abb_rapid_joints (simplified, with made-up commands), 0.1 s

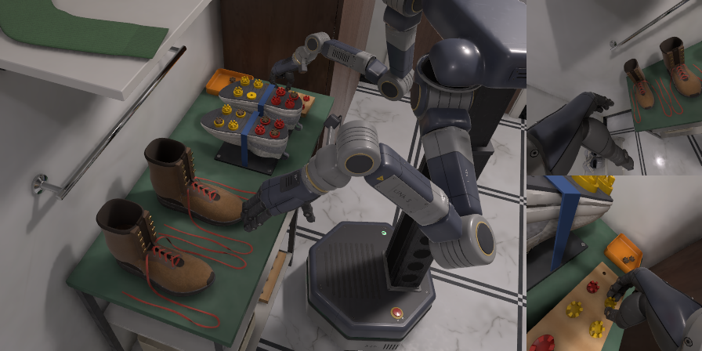R joints -35 -6 73 90 24 -55 -31, 392 -408 35, 0 0 -100, 98 -22 0, 16, tips 15 30 124, 24 60 126, 6 61 126, -10 40 64, -21 39 58. L joints 89 70 -51 105 74 -94 3, 403 441 410, 0 0 -100, -100 0 0, 96, tips 15 12 123, 21 -106 124, 4 -106 125, -13 -107 122, -28 -104 102. Torso joints 709. Base. Camera 427 972 1144, 1 -65 -76, -100 -3 1
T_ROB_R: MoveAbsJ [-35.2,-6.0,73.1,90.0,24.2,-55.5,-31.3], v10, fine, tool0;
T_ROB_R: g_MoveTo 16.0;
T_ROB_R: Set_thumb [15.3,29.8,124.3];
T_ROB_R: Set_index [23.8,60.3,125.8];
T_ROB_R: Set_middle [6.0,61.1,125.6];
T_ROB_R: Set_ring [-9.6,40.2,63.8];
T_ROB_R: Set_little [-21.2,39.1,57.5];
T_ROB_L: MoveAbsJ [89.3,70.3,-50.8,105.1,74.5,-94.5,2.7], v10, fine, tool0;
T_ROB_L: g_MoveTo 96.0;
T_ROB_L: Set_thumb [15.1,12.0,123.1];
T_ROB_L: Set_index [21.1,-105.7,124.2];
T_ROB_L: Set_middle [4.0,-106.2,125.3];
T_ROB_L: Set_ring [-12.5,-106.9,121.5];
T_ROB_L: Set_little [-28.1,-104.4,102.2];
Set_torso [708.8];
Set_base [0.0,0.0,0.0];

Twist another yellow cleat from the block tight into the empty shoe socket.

T_ROB_R: MoveAbsJ [-35.1,-5.9,73.3,90.6,23.8,-56.3,-31.2], v30, fine, tool0;
T_ROB_R: g_MoveTo 1.0;
T_ROB_R: Set_thumb [17.3,47.4,118.5];
T_ROB_R: Set_index [22.1,52.2,123.2];
T_ROB_R: Set_middle [5.6,53.2,122.3];
T_ROB_R: Set_ring [-9.6,40.2,60.9];
T_ROB_R: Set_little [-20.1,39.1,55.3];
Set_base [0.1,0.1,0.0];
